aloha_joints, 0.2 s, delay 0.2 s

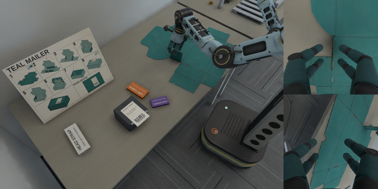R joints 56 24 -131 129 -10 -86 107, 248 -24 809, 58 28 -77, 69 33 64, 57, tips 19 -37 131, 19 37 131, -19 37 131, -19 -36 131. L joints 41 9 -37 68 27 -94 120, 552 122 834, 7 0 -100, 1 -100 0, 32, tips 19 24 131, 19 -24 131, -19 -24 131, -19 24 131. Torso joints 745. Base. Camera 221 946 1619, 33 -48 -81, -83 -56 -1
[0.708, 0.157, -0.654, 1.185, 0.479, -1.640, 2.101, 0.29, 0.019, 0.024, 0.131, 0.019, -0.024, 0.131, -0.019, -0.024, 0.131, -0.019, 0.024, 0.131, 0.985, 0.420, -2.294, 2.255, -0.178, -1.499, 1.865, 0.51, 0.019, -0.037, 0.131, 0.019, 0.037, 0.131, -0.019, 0.037, 0.131, -0.019, -0.036, 0.131, 0.745, 0.000, 0.000, 0.000]

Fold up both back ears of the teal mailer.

[0.699, 0.132, -0.664, 1.086, 0.461, -1.549, 2.079, 0.29, 0.019, 0.024, 0.131, 0.019, -0.024, 0.131, -0.019, -0.023, 0.131, -0.019, 0.023, 0.131, 0.985, 0.420, -2.294, 2.255, -0.178, -1.499, 1.865, 0.51, 0.019, -0.037, 0.131, 0.019, 0.036, 0.131, -0.019, 0.037, 0.131, -0.019, -0.036, 0.131, 0.745, 0.000, 0.000, 0.000]
